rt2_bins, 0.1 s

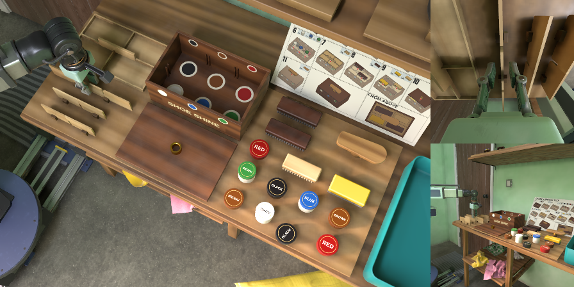R 366 476 54, 0 0 -100, 2 -100 0, 27. Base. Camera 986 93 1236, -19 31 -93, 88 47 -2

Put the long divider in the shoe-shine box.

0 128 128 128 128 128 128 254 128 128 128
